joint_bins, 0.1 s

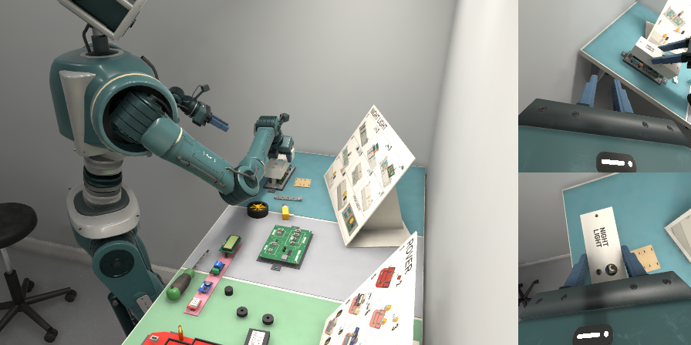R joints 44 5 -52 78 -146 64 6, 566 69 80, 44 44 -78, 71 -71 0, 57. L joints -14 55 1 126 -136 43 13, 457 295 139, 77 -29 -57, -34 -94 2, 27. Torso joints 483. Base. Camera -122 -1173 732, 39 80 -45, 90 -44 -1

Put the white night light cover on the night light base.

128 128 128 127 128 127 127 110 128 128 128 128 128 128 128 63 128 128 128 128
